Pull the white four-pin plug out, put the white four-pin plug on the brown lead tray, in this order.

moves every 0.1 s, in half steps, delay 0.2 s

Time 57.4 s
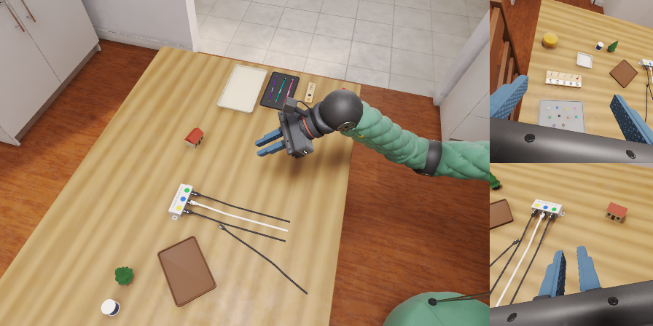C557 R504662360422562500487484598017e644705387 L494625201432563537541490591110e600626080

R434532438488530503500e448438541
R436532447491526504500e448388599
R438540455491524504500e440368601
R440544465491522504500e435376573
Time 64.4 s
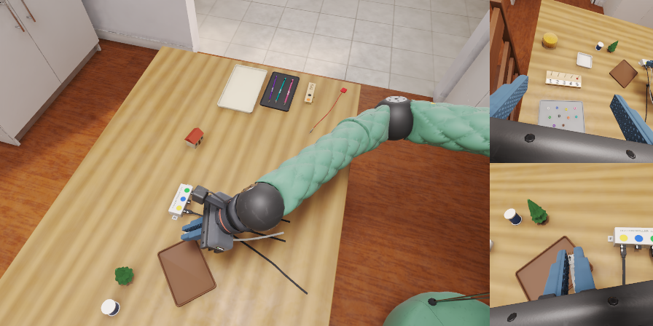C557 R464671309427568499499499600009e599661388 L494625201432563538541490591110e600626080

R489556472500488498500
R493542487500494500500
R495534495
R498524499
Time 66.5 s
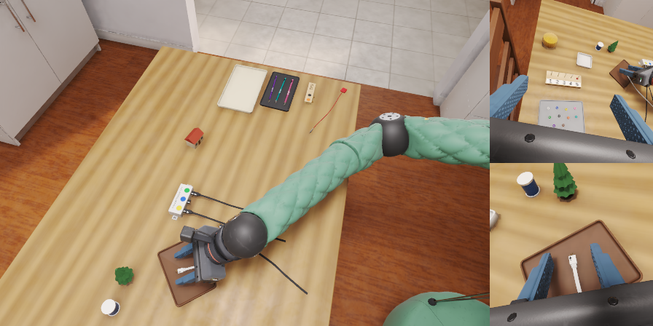C557 R459688297429570488483500599050e597668381 L494625201432563538541490591110e600626080

R552424510
R552430510e507476527
R546444510
R534462506
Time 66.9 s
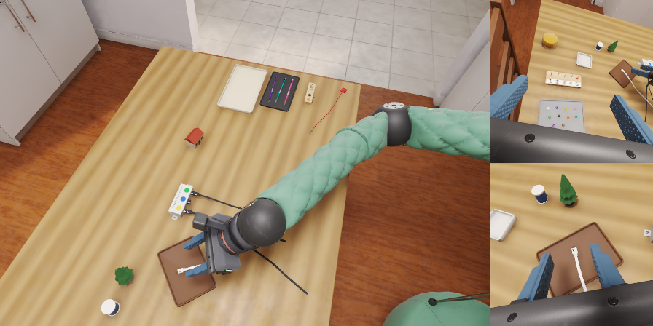C557 R468674298429569488483500599050e599664386 L494625201432563538541490591110e600626080

R522478505
R511488503
hold
hold
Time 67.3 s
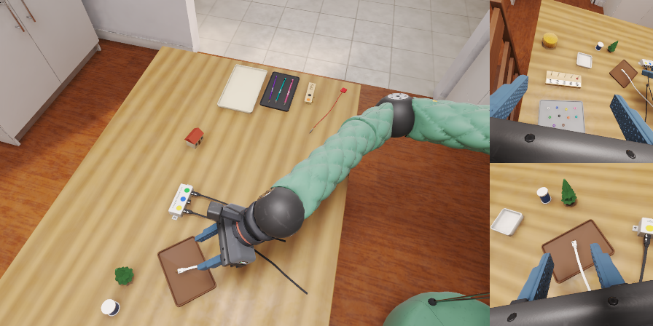C557 R474667300429569488483500599050e601660391 L494625201432563538541490591110e600626080

hold
hold
hold
hold
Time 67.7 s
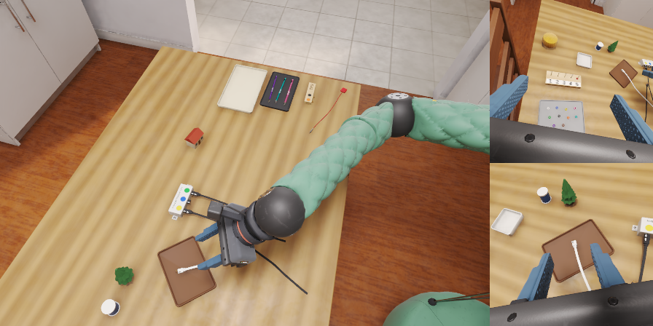C557 R474667300429570488483500599050e601660392 L494625201432563538541490591110e600626080

hold
hold
hold
hold
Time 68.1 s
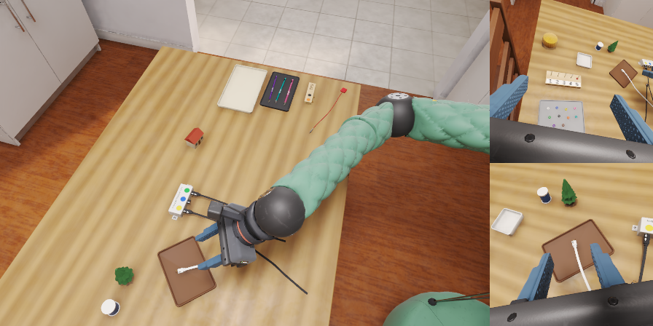C557 R474667300429570488483500599050e601660392 L494625201432563538541490591110e600626080

done
